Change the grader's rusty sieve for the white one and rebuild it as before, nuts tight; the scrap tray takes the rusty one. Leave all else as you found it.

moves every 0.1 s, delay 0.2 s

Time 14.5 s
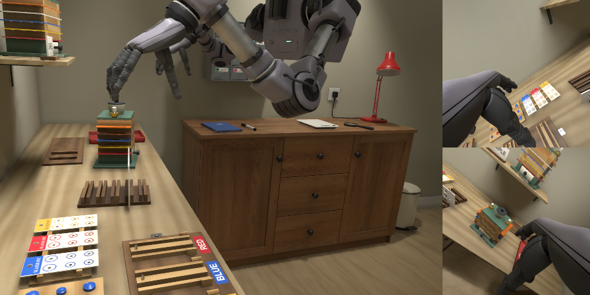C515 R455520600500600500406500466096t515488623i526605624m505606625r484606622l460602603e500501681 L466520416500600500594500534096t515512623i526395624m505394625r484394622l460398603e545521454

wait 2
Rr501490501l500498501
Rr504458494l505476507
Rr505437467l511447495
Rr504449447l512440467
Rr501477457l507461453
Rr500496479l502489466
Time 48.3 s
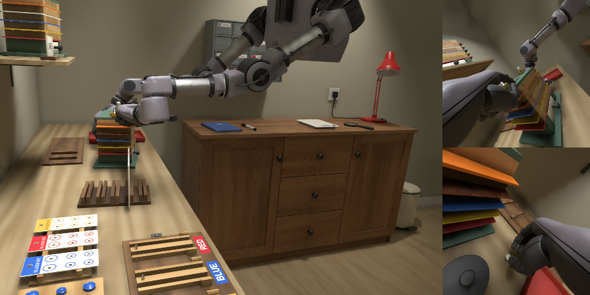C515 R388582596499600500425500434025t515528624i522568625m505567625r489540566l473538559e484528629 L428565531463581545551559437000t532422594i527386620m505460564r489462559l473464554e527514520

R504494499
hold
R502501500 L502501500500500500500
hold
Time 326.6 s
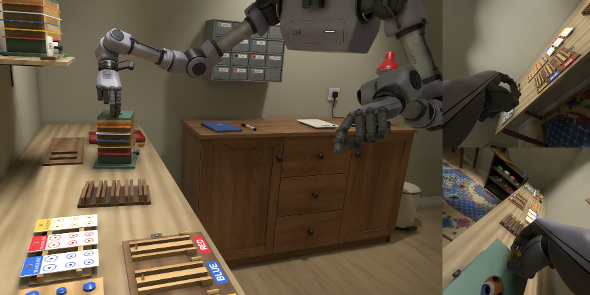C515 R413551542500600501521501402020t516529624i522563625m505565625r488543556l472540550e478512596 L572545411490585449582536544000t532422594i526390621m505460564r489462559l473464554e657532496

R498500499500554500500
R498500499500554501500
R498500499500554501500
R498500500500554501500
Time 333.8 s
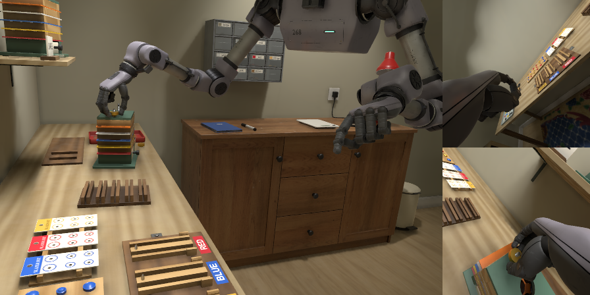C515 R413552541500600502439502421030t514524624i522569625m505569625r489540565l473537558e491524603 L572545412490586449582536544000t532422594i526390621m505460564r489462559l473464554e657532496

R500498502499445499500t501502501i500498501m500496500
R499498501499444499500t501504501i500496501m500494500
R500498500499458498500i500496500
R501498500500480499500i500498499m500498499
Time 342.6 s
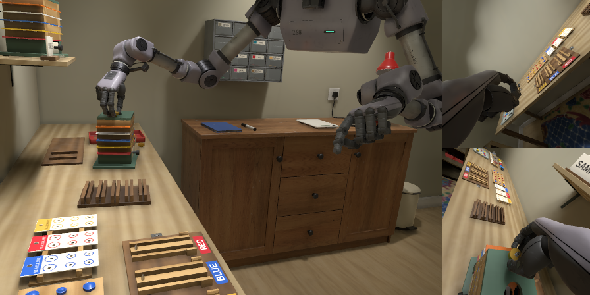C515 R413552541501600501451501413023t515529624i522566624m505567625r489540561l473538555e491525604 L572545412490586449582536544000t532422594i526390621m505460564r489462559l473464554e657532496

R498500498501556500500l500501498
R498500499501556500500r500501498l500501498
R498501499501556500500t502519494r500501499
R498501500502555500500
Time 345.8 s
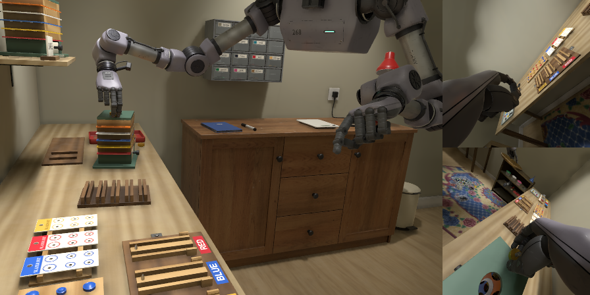C515 R413552542500600500540500408022t515529625i522565625m505566625r489540565l473537559e476510592 L572545412490585449582536544000t532422594i526390621m505460564r489462559l473464554e657532496

R500500498499553501500i499492498r500500497l500500498
R500500498499555501500r500500497l500500498
R499500498499554500500r500501497l500500498
R498500498500555500500
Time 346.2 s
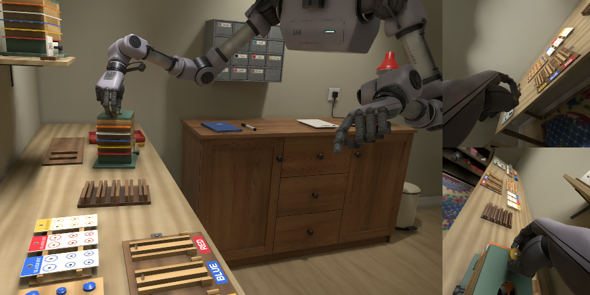C515 R413552542500600501470501405021t515530624i522564625m505566625r489540561l473537556e488522605 L572545412490586449582536544000t532422594i526390621m505460564r489462559l473464554e657532496

R498500498500555500500r500501497l500501498
R498500499501555501500
R498500499501556500500
R498500500501556500500m500490497r500501499l500501498
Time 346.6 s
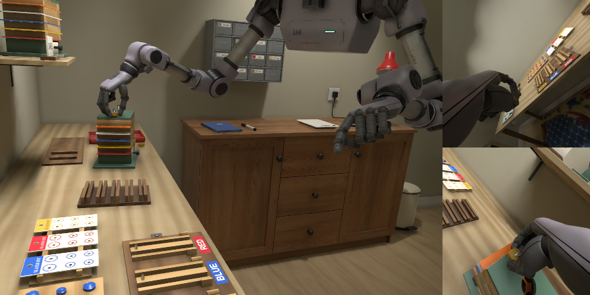C515 R413552541500600499406500466021t515529624i522564625m505565625r488541557l473538553e500530592 L572545412490585449582536544000t532422594i526390621m505460564r489462559l473464554e657532496

R498500500502556500500
R498500500502555500500t501510497i500496499m500495498l500500499
R498500501501555500500t500501500i500501500m500500499r500499500l500499501
R499500501501543500500t500499500m500501500
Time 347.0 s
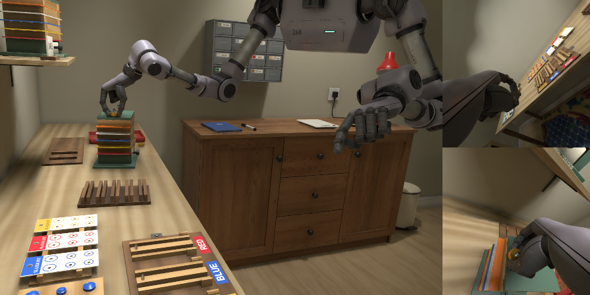C515 R412552541500600499407500537021t515529624i522564625m505565625r488542556l472539551e501527571 L572545411490585449582536544000t532422594i526390621m505460564r489462559l473464554e657532496

R500499501501522499500
R501500501i500501500m500501500
Rt501500500i500502500m500501500
Rt500498500i500503500m500503500
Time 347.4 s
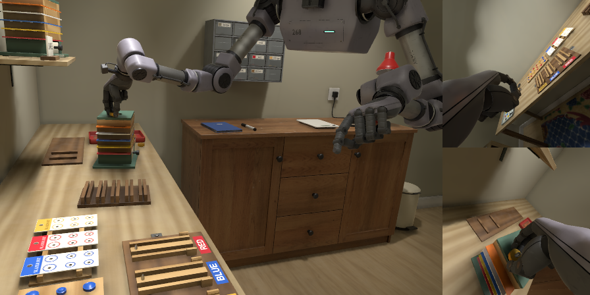C515 R412552541500600500436500577025t515526624i522565625m505567625r488541556l473538553e497521563 L572545412490585449582536544000t532422594i526390621m505460564r489462559l473464554e657532496

R500500500500487500500m500502500
R501501499500466500500i500501500m500501500
R502502500500450499500i500501500r500499504l500500503
R501500500500445500500r500499505l500499505
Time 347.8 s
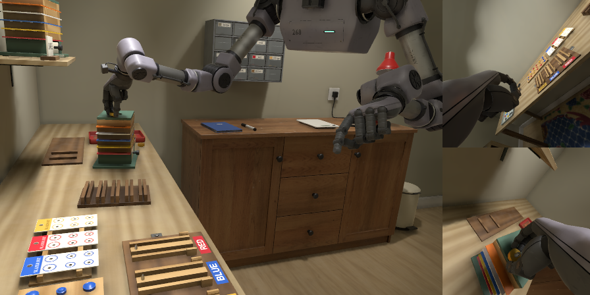C515 R412552541500600500426500567029t515525624i522568625m505569625r488541556l473538553e499525568 L572545411490585449582536544000t532422594i526390621m505460564r489462559l473464554e657532496

R500499500500445500500r500499506
R501499500499444500500i500501500r500500506l500500504
R502499500499445500500
R502499501499444500500r500500503
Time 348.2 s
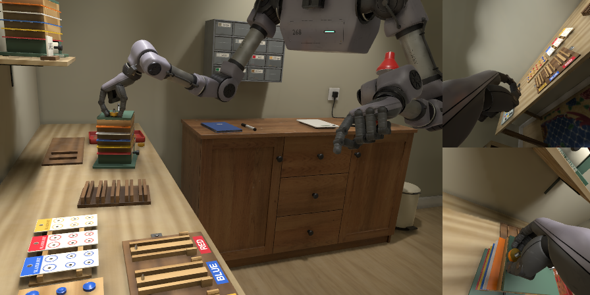C515 R413552541500600501400501493029t515525624i522568625m505569625r489540562l473537557e501531587 L572545412490586449582536544000t532422594i526390621m505460564r489462559l473464554e657532496

R501499501499443499500
R500499501499445499500
R500499501499446499500
R500499501499444498500
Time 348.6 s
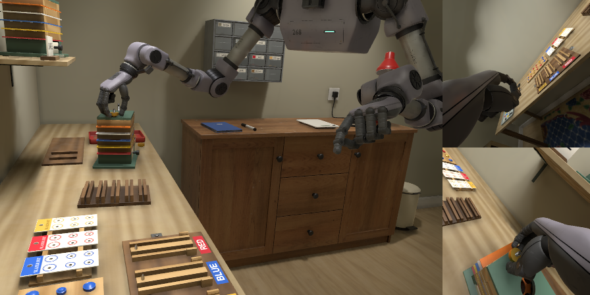C515 R413552541500600502438501421030t515525624i522569625m505569625r489540566l473538559e491524603 L572545412490586449582536544000t532422594i526390621m505460564r489462559l473464554e657532496

R499499501499445498500t500504500i500498500m500497500
R499499501499446499500t500505500i500497500m500499500
R501498500499457499500t500505500i500497500m500501500
R501498499499480499500t499500500i500497501m500501500
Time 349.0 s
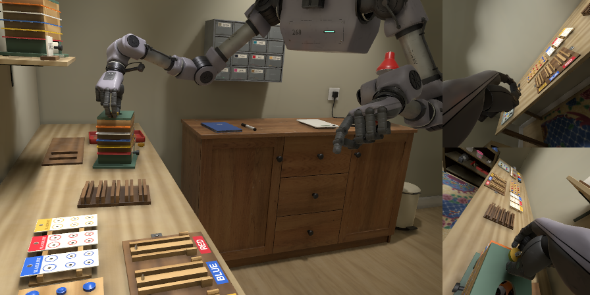C515 R413553542499600502516502401027t515526624i522568625m505568625r489540566l473538559e478512594 L572545412490585449582536544000t532422594i526390621m505460564r489462559l473464554e657532496

R501500500500496499500i500496501
Rt500505499i500499500m500498500
R500500499500513500500t501513497i500497498m500495498r500500499l500500499
R499500499500534500500t502517496i500495498m500493498r500500497l500500497
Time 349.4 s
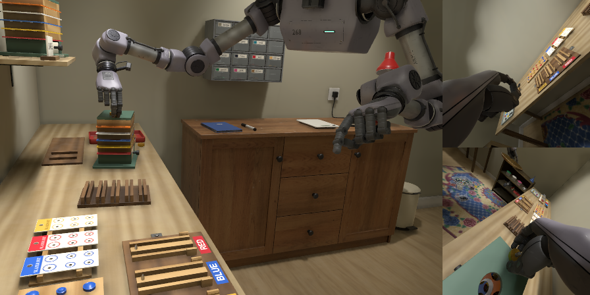C515 R413552542500600500543500410026t514527625i522565626m505569625r489540566l473538559e475508589 L572545412490585449582536544000t532422594i526390621m505460564r489462559l473464554e657532496

R501501499500549500500t501511498i500497499m500497499
R501500498500554501500t502511497i500495499m500497499r500500497
R501500498500555501500t502512496i500494498m500495498r500500497l500500498
R500501498499556501500t503515496i499493498m500494498l500500498
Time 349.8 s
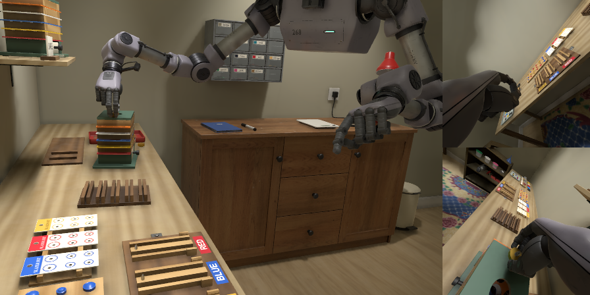C515 R413552542500600501491501400023t514529625i522566625m505567625r489540563l473538556e485519603 L572545412490586449582536544000t532422594i526390621m505460564r489462559l473464554e657532496

R499500498499556501500t503517495i499492498m500493498r500500497l500500498
R499500498500554501500t503519495i499491498m500493498r500501497l500501498
R499500498501556501500t503519494m500492497l500501498
R498500498501556500500i499491497r500501498l500501498
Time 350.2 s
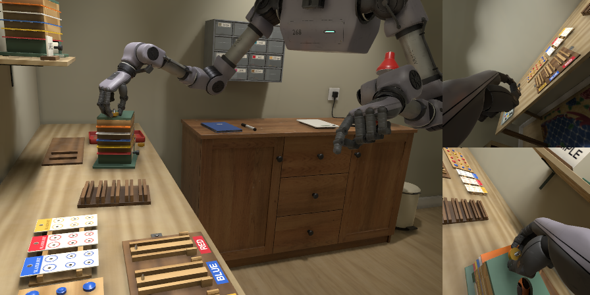C515 R413552541500600500421500439022t514529624i522566625m505566625r489540559l473538554e497529597 L572545412490585449582536544000t532422594i526390621m505460564r489462559l473464554e657532496

R498500499501554500500r500501498l500501498
R498500499502555501500
R498500500502556500500t502510497i500496499m500497499r500501500
R498500500501555500500t500501500i500500501m500500501r500499501l500499501
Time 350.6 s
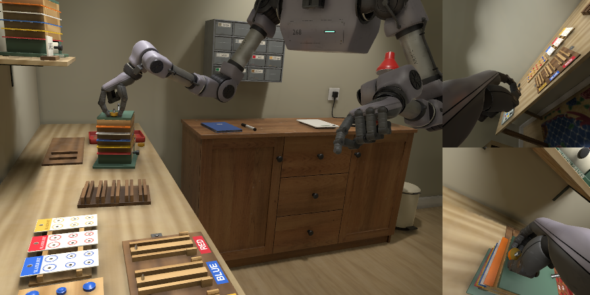C515 R413552541500600499404500528022t514529624i522565625m505566624r488542556l472539551e502529576 L572545412490585449582536544000t532422594i526390621m505460564r489462559l473464554e657532496

R499499500502542500500t500499500i500501500m500501500
R500499500502521500500m500501500
Rt501500500i500502500m500501500
R501500501501501500500m500501500
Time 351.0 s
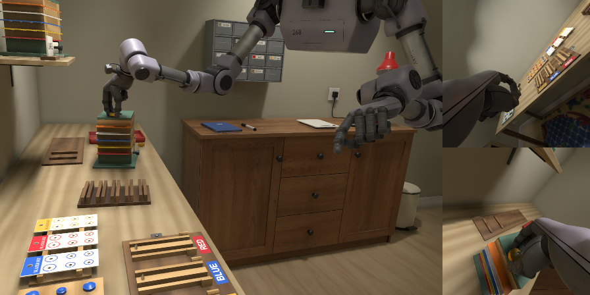C515 R412552541500600500435500576026t513526625i522566625m505567625r488541557l473538552e497521564 L572545411490585449582536544000t532422594i526390621m505460564r489462559l473464554e657532496

R500500500t500499500i500502500m500502500
Rm500501500
Rm500499500
R500500500500487499500
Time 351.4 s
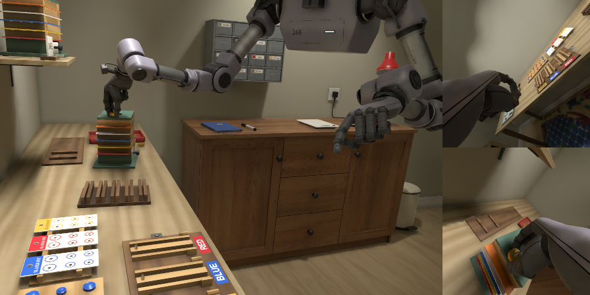C515 R412552541499600500436499577028t514525625i522568625m505569625r488541557l473538552e497521563 L572545412490585449582536544000t532422594i526390621m505460564r489462559l473464554e657532496

R501501499500465499500
R501501500500450500500r500500501l500500501
R501500501499446500500
R501499500499444500500
